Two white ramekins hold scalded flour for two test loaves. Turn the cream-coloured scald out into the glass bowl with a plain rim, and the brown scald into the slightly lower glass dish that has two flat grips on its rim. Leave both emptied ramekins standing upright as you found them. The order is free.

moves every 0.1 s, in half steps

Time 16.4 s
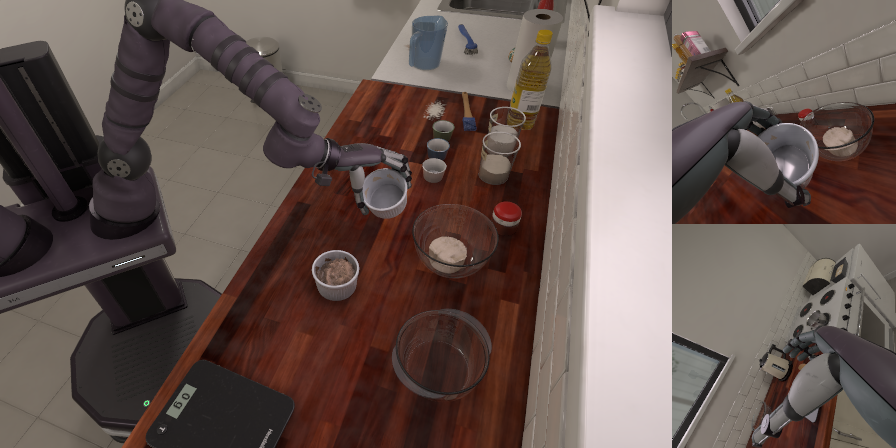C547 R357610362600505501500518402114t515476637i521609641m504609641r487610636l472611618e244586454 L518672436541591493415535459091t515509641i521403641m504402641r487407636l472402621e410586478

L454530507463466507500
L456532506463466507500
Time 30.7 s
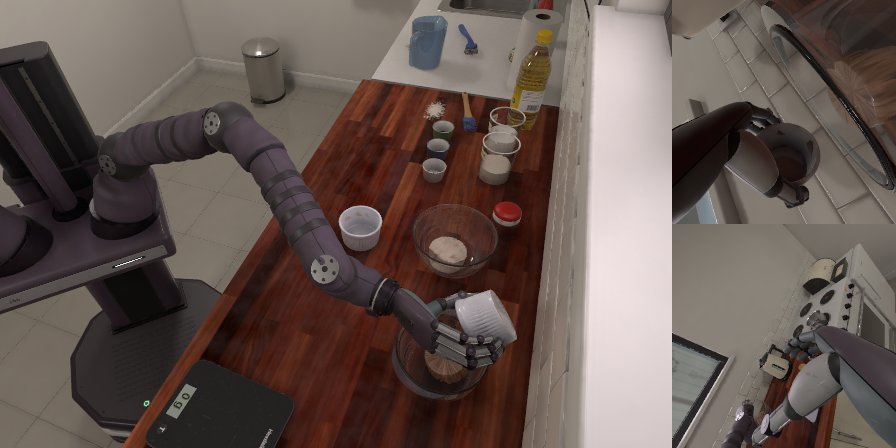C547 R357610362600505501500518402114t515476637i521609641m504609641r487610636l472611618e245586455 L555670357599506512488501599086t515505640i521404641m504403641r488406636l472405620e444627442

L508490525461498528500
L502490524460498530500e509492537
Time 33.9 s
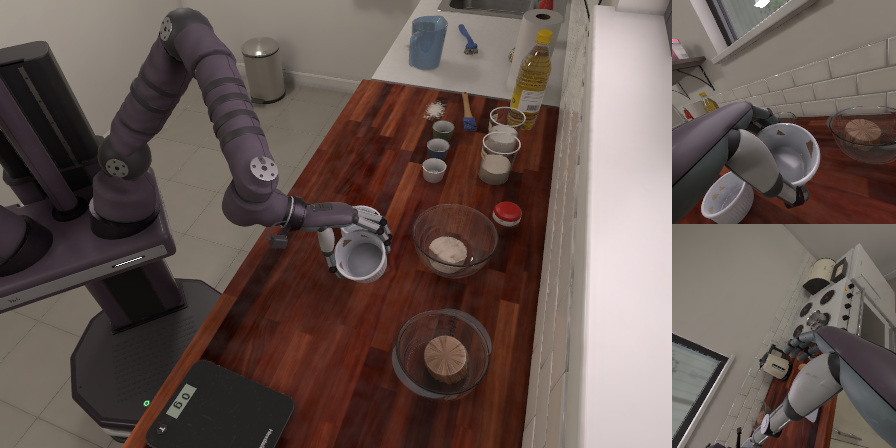C547 R357610362600505501500518402114t515476637i521609641m504609641r487610636l472611618e244586454 L504675395545587479414536464086t515505640i521404641m504403641r488406636l472405620e425595473

L459520528472460511500
L463524525471460509500
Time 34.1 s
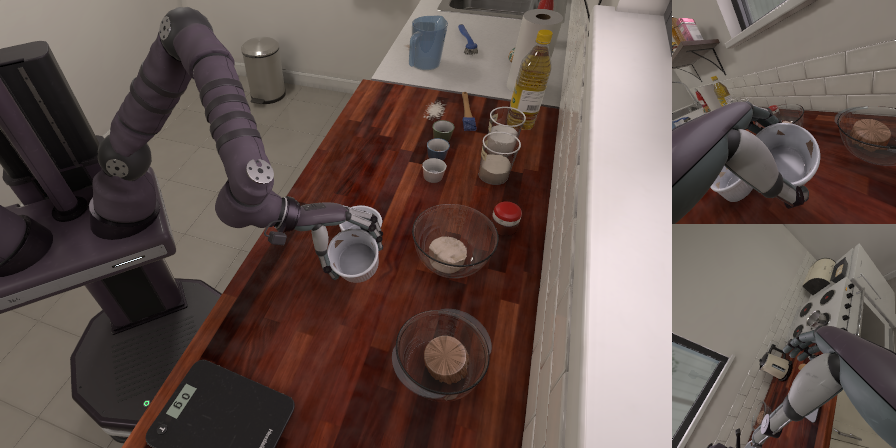C547 R357610362600505501500518402114t515476637i521609641m504609641r487610636l472611618e244586454 L501676397545587477417530452086t515505640i521404641m504403641r488406636l472405620e425596473

L465526525471458507500t500476501
L466528520473458506500
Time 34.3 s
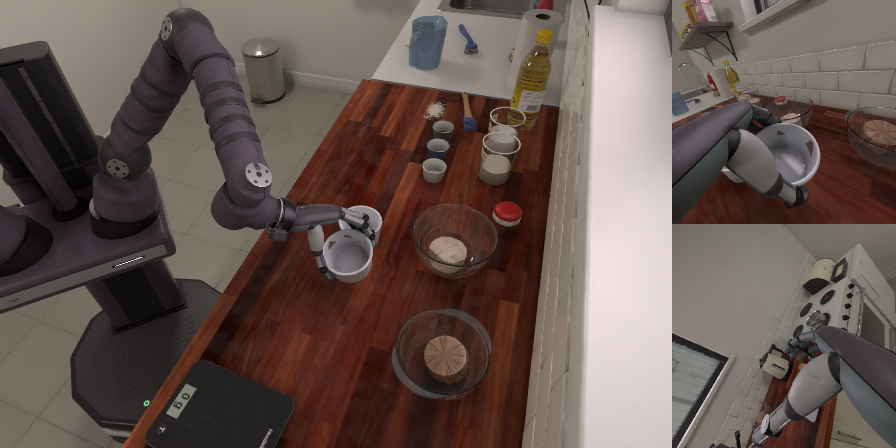C547 R357610362600505501500518402114t515476637i521609641m504609641r487610636l472611618e244586454 L498679399545585475423523441086t515505640i521404641m504403641r488406636l472405620e425596473

L468528520473458506500
L474530519473458506500
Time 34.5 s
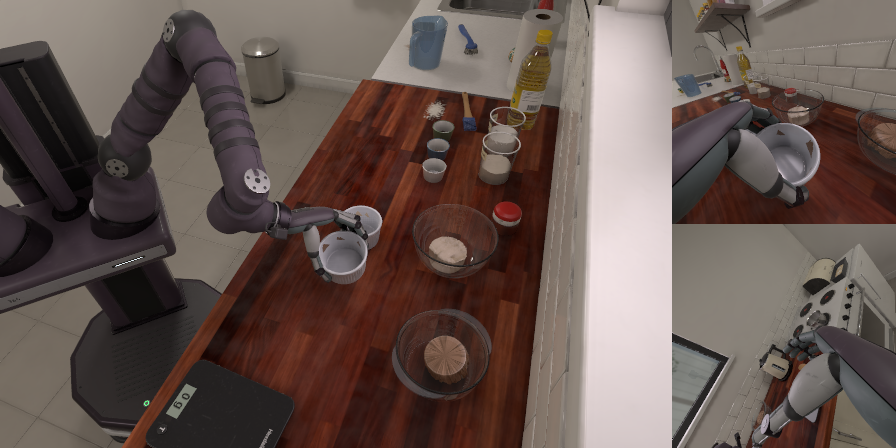C547 R357610362600505501500518402114t515476637i521609641m504609641r487610636l472611618e245586454 L496681401547584474430517430086t515505640i521404641m504403641r488406636l472405620e426597473

L475534516472458504500
L478540513474462504500
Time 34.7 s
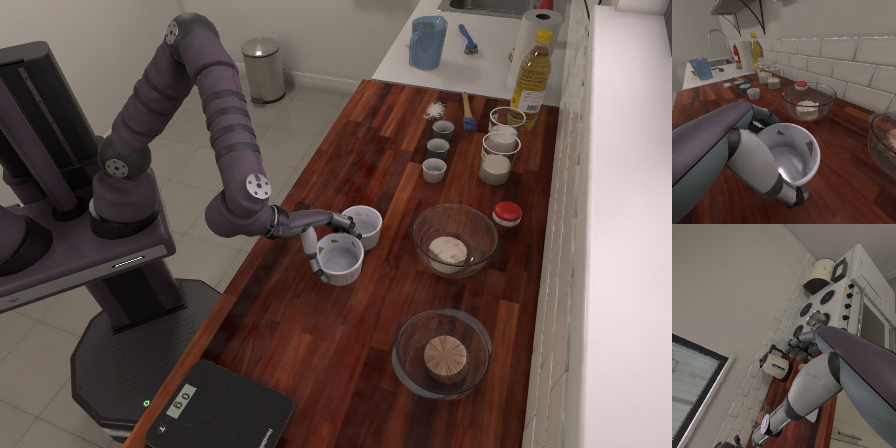C547 R357610362600505501500518402114t515476637i521609641m504609641r487610636l472611618e245586454 L494684402549583473439510422086t515505640i521404641m504403641r488406636l472405620e428598472

L482544510478466503500
L485554508484474502500e537536491
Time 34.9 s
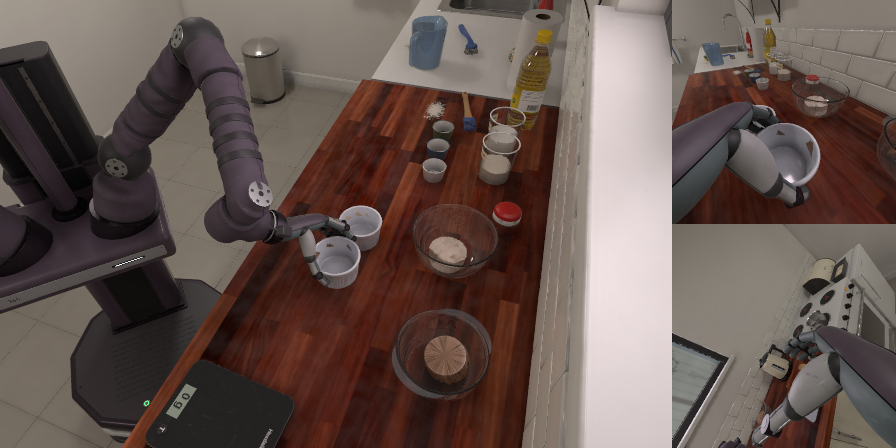C547 R357610362600505501500518402114t515476637i521609641m504609641r487610636l472611618e245586454 L493687403551582472447504415086t515505640i521404641m504403641r488406636l472405620e430600471

L491558506
L493556504496492501500
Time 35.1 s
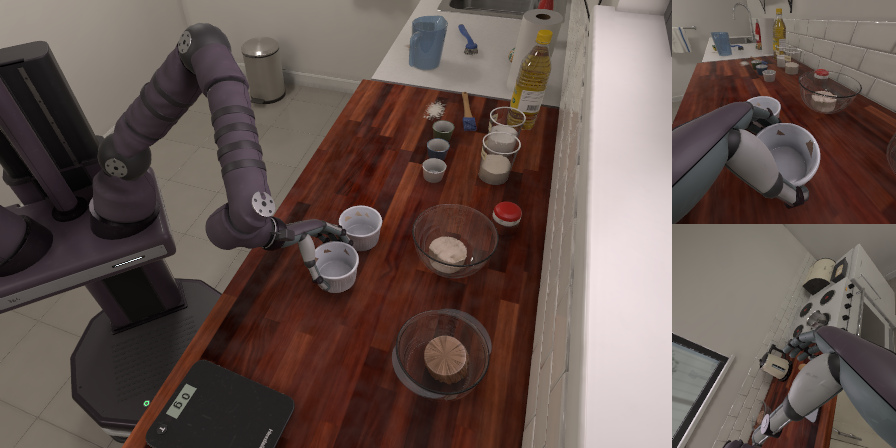C547 R357610362600505501500518402114t515476637i521609641m504609641r487610636l472611618e245586454 L492692403552581472452501412086t515505640i521404641m504403641r488406636l472405620e433603471

L496546501t500482502i499515500m500509499r500505500
L496532501t500494501i500505500m500503500r500502500
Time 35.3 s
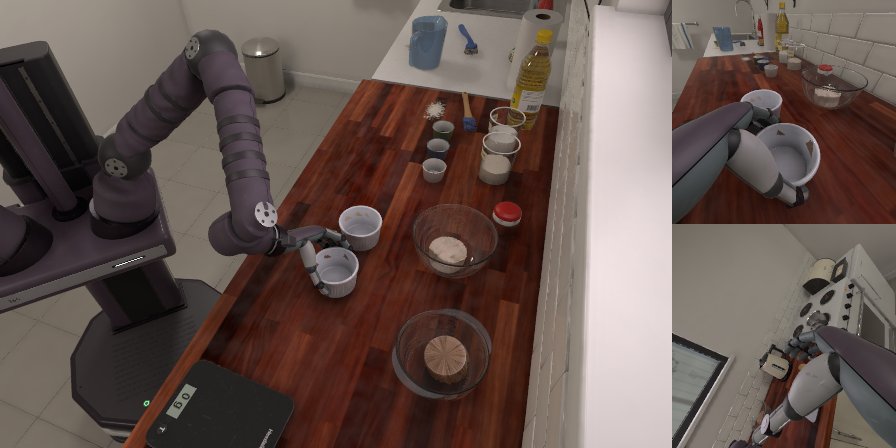C547 R357610362600505501500518402114t515476637i521609641m504609641r487610636l472611618e245586454 L492697404552581472453500412086t515505640i521404641m504403641r487406636l472405620e435606470

L498518500t500501500i500499500m500499500r500499500l500499500
Lt500503500i500497500m500497500r500497500l500496500
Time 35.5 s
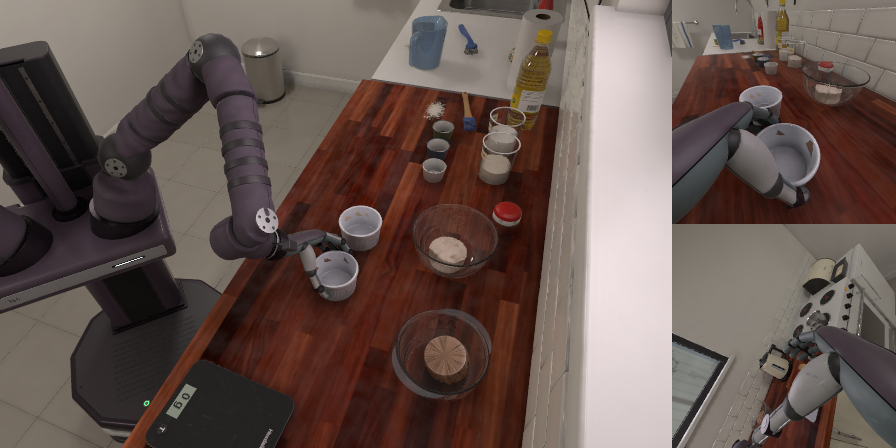C547 R357610362600505501500518402114t515476637i521609641m504609641r487610636l472611618e244586454 L492699403552581472453500412089t515507640i521403641m504402641r487406636l472404620e437607469

Lt500504500i500495500m500495500r500495500l500494500
Lt500509500i500492500m500493500r500491500l500493501
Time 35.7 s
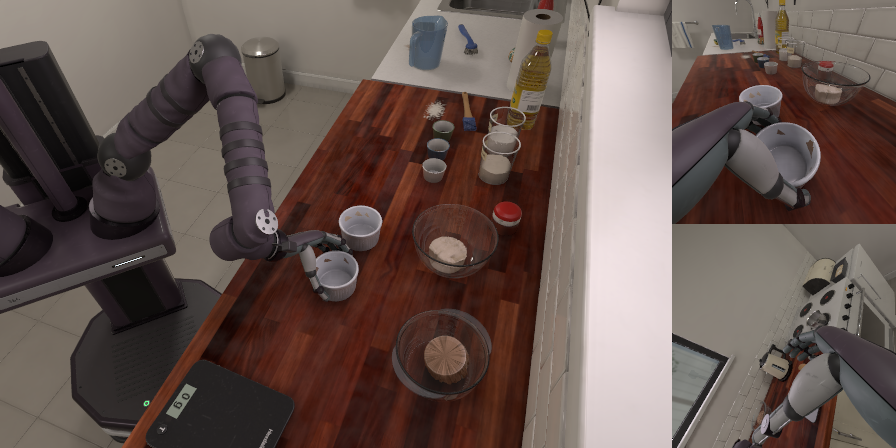C547 R357610362600505501500518402114t515476637i521609641m504609641r487610636l472611618e244586454 L492699403552581473453500412095t515510640i521401641m504400641r487403636l472401620e437607469

Lt500509500i500494500m500496500r500493500l500496501
Lt500508499i500499500m500500499r500496500
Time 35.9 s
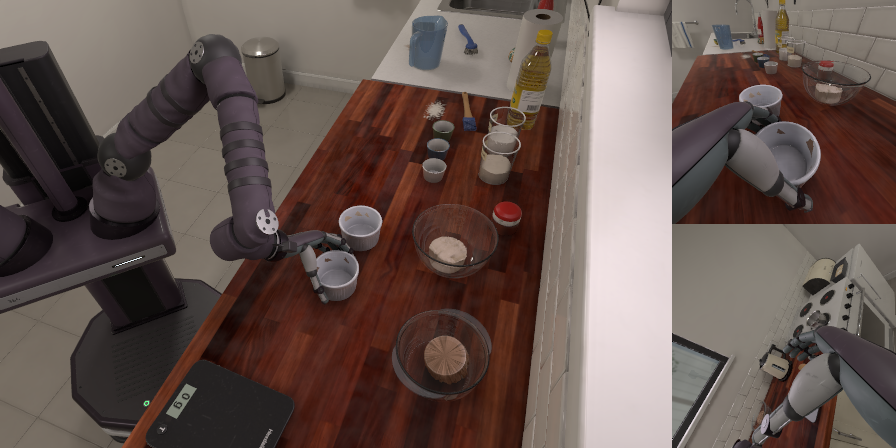C547 R357610362600505501500518402114t515476637i521609641m504609641r487610636l472611618e244586454 L492699403552581473453500412107t515518640i521395641m504396641r487397636l472396621e437607469

Lt500504499l500498500
Li500503500m500502500
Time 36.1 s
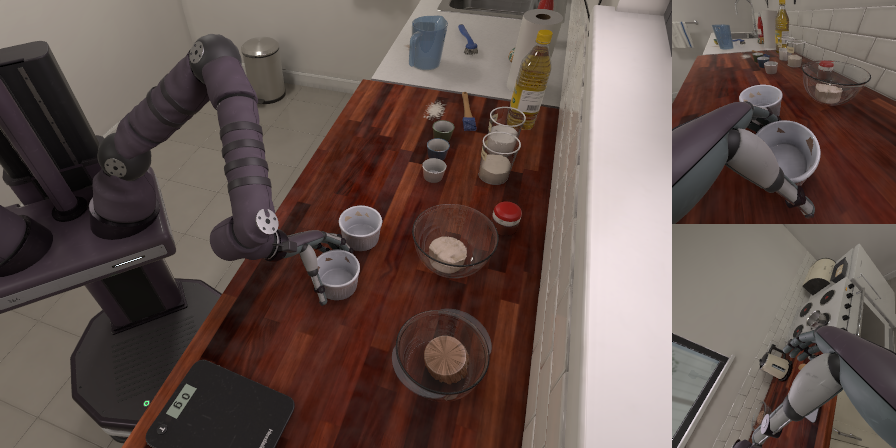C547 R357610362600505501500518402114t515476637i521609641m504609641r487610636l472611618e244586454 L492699403552581473453500412109t515520639i521396641m504397640r487397636l472396621e437607469

L491490504t500507497i500494499m500493500r500493500l500493497
L480472509t500505498
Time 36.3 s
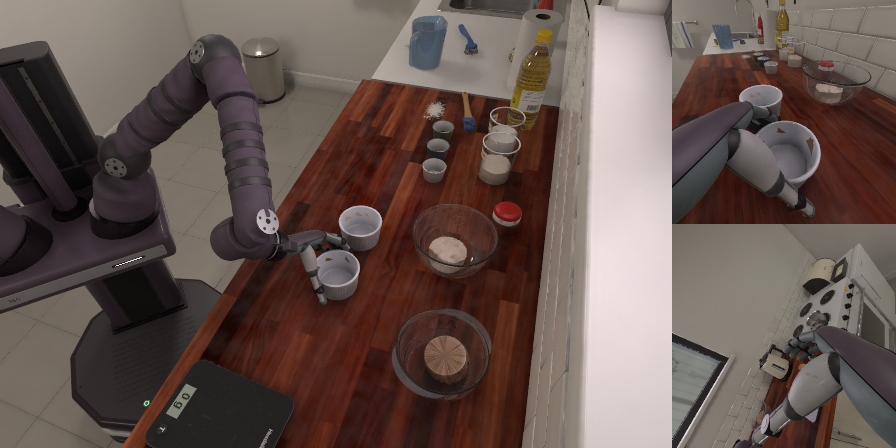C547 R357610362600505501500518402114t515476637i521609641m504609641r487610636l472611618e244586454 L492699404552581473453500412111t515522638i521396641m504396641r487395636l472393620e437607469

L465448517t500503499i500494500
L451424526
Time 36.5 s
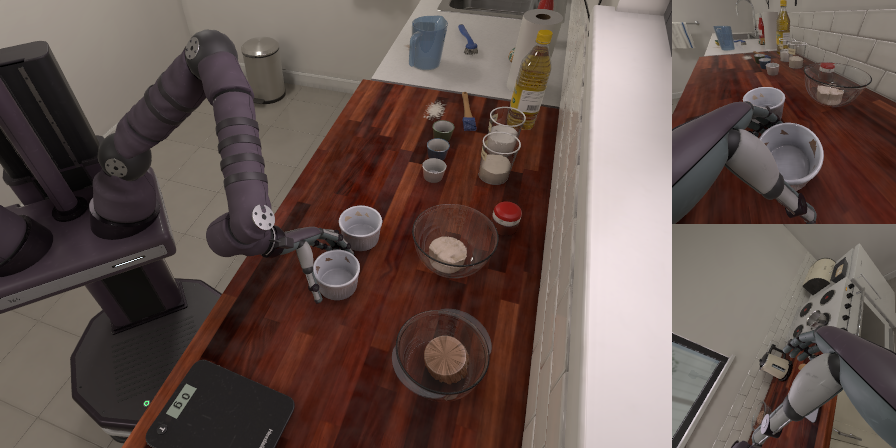C547 R357610362600505501500518402114t515476637i521609641m504609641r487610636l472611618e244586454 L490696405552581473453500412114t515526637i521391640m504391640r487390636l472389618e434604470

L439406531
L436392534
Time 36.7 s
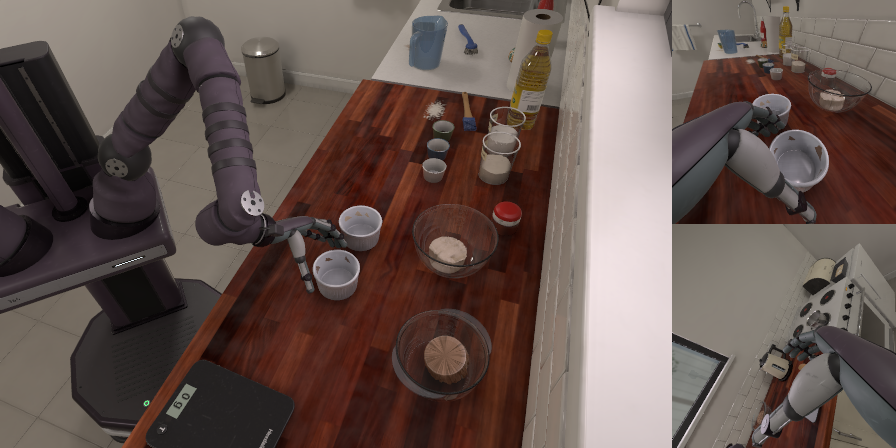C547 R357610362600505501500518402114t515476637i521609641m504609641r487610636l472611618e244586454 L486689407552581472453500412114t515525637i521390641m504390640r487390636l472389618e427597473

L436386532
L437386531
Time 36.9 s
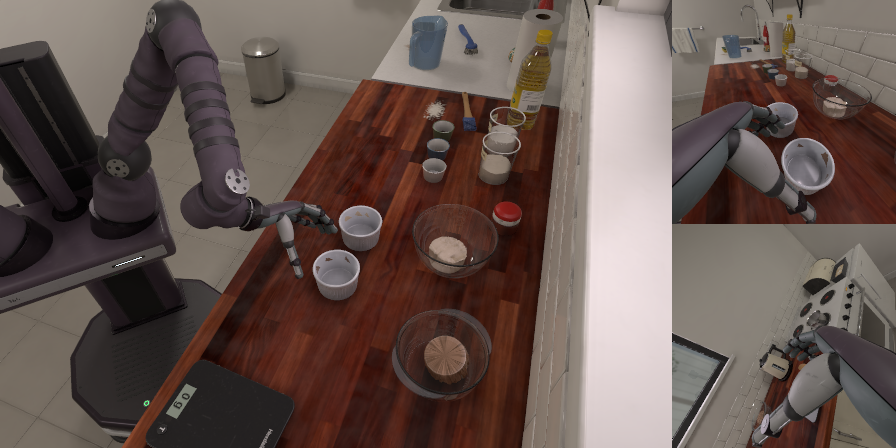C547 R357610362600505501500518402114t515476637i521609641m504609641r487610636l472611618e244586454 L481680410552581472453500412114t515525637i521390641m504390640r487390636l472389618e417589475

L445392527
L454406523e332438486
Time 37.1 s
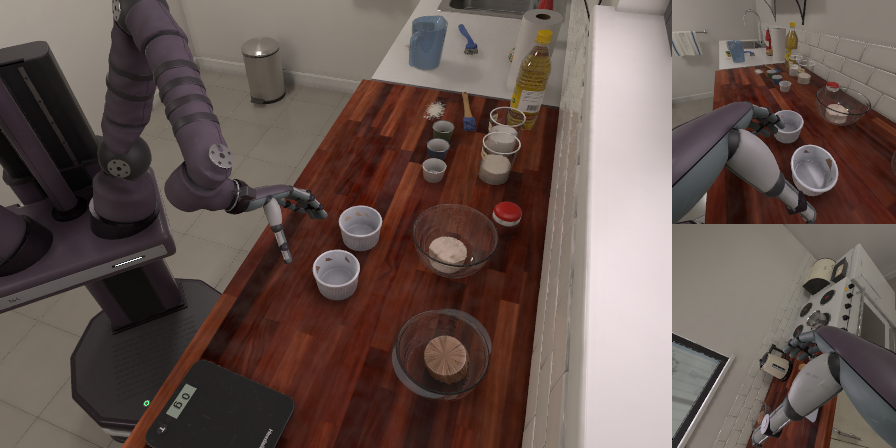C547 R357610362600505501500518402114t515476637i521609641m504609641r487610636l472611618e244586454 L476671412552581472453500411114t515525637i521390641m504390640r487390636l472389618e403582475

L467428516
hold
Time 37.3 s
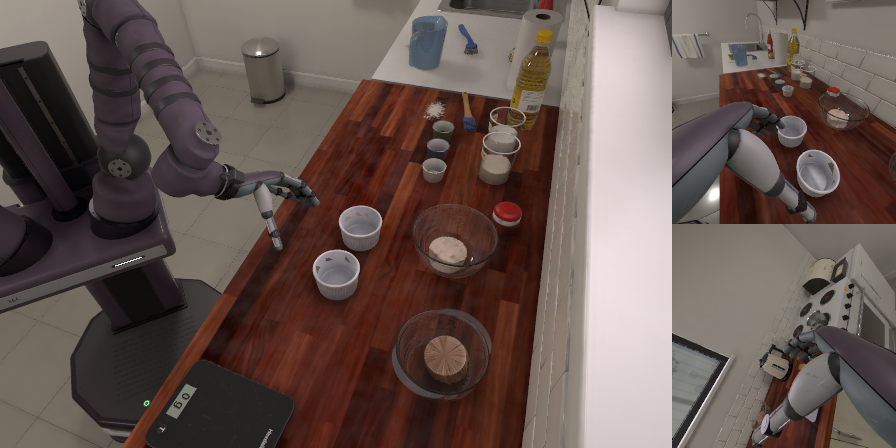C547 R357610362600505501500518402114t515476637i521609641m504609641r487610636l472611618e244586454 L473665414552581472453500412114t515525637i521390641m504390640r487390636l472389618e390578474

L491480504
L498494500
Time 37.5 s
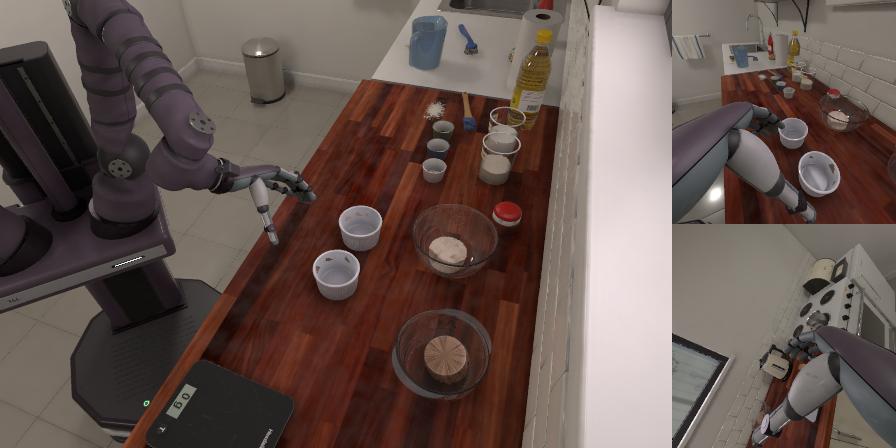C547 R357610362600505501500518402114t515476637i521609641m504609641r487610636l472611618e245586454 L472663414552581473453500412114t515525637i521390641m504390640r487390636l472389618e386577473

hold
hold
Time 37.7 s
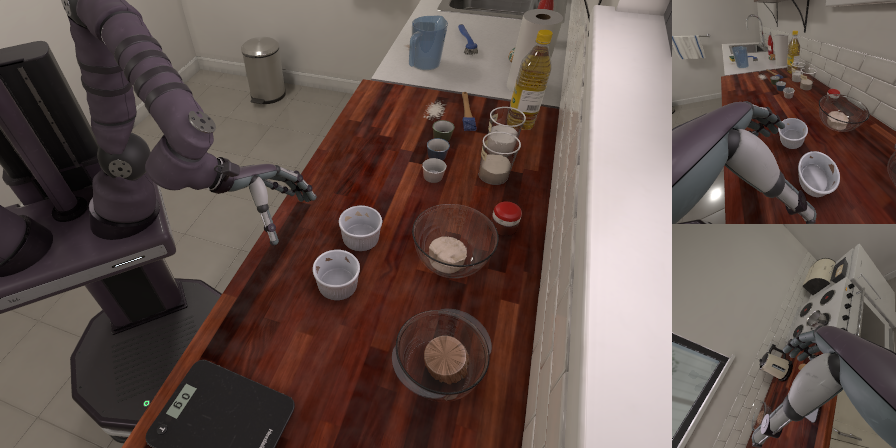C547 R357610362600505501500518402114t515476637i521609641m504609641r487610636l472611618e245586454 L472662414552581473453500412114t515525637i521390641m504390640r487390636l472389618e386577473

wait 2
L500500502
L500502502
hold
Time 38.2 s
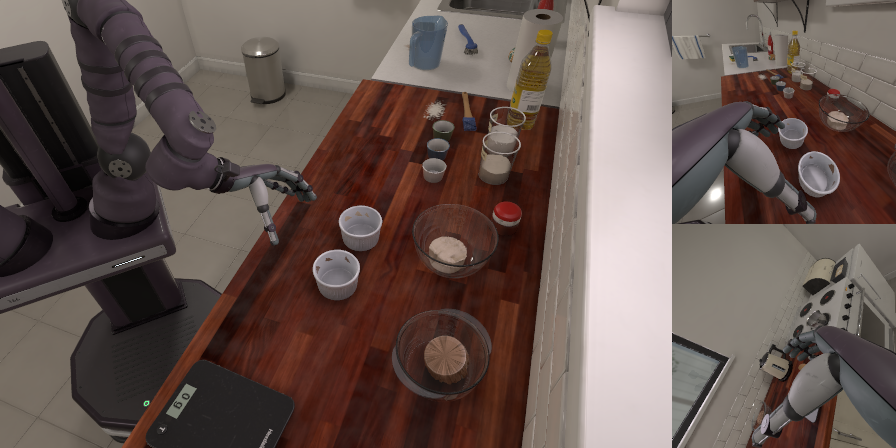C547 R357610362600505501500518402114t515476637i521609641m504609641r487610636l472611618e245586454 L472663414552581473453500412114t515525637i521390641m504390640r487390636l472389618e386577473

hold
hold
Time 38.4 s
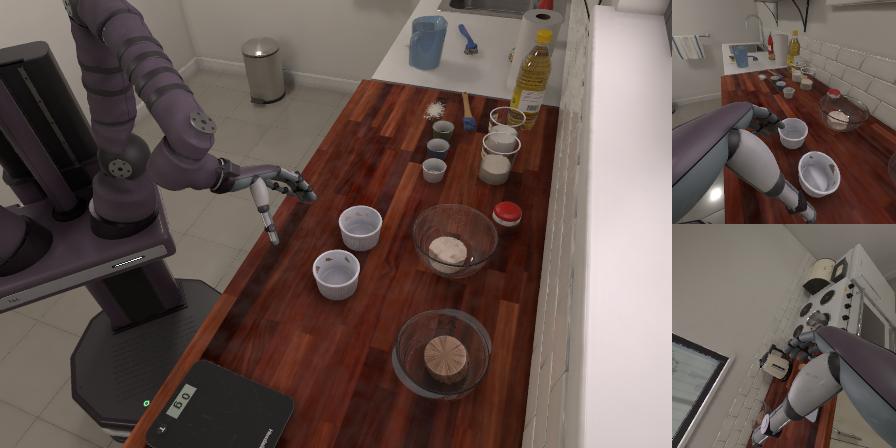C547 R357610362600505501500518402114t515476637i521609641m504609641r487610636l472611618e245586454 L472663414552581473453500412114t515525637i521390641m504390640r487390636l472389618e387577473

hold
hold
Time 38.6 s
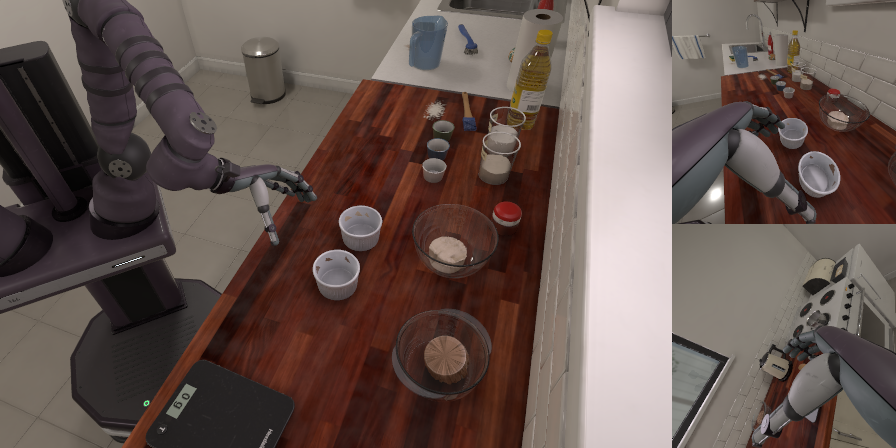C547 R357610362600505501500518402114t515476637i521609641m504609641r487610636l472611618e245586454 L472663414552581473453500412114t515525637i521390641m504390640r487390636l472389618e387577473

hold
hold
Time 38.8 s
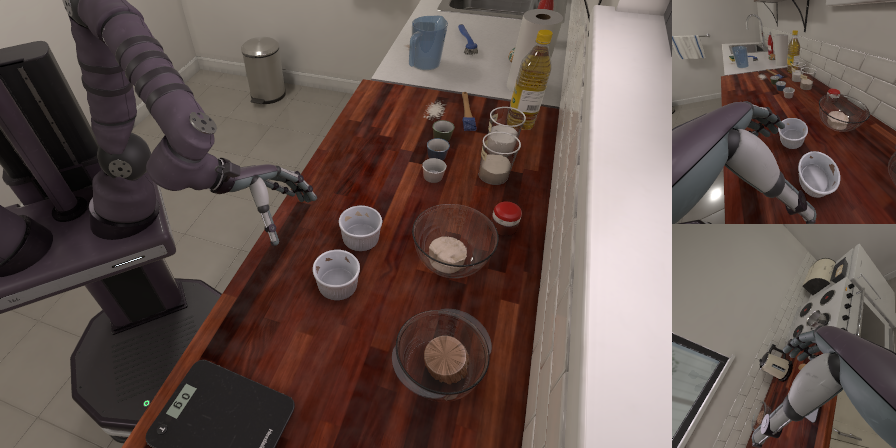C547 R357610362600505501500518402114t515476637i521609641m504609641r487610636l472611618e245586454 L472663414552581473453500412114t515525637i521390641m504390640r487390636l472389618e387577473

hold
hold
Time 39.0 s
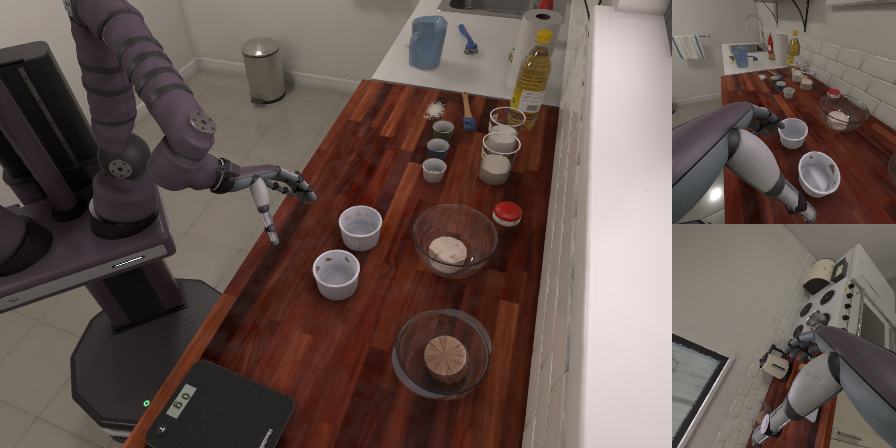C547 R357610362600505501500518402114t515476637i521609641m504609641r487610636l472611618e245586454 L472663414552581473453500412114t515525637i521390641m504390640r487390636l472389618e387577473

hold
hold
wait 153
done
